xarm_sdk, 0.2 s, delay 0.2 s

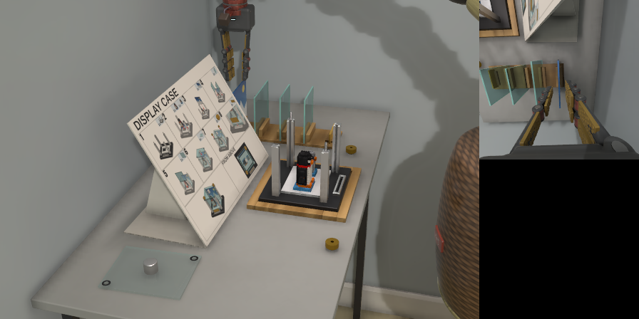R 625 -570 175, 0 0 -100, 97 -25 0, 28. Base. Camera 527 1096 794, 5 -88 -47, -100 -4 -3
arm.set_servo_cartesian([624.5, -569.9, 175.0, 180.0, -0.2, 75.4])
arm.set_gripper_position(181)
base.move(0.0, 0.0, 0.0)

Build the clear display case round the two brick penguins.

arm.set_servo_cartesian([624.6, -570.1, 171.9, 179.8, 0.0, 75.5])
base.move(0.1, -0.3, 0.0)
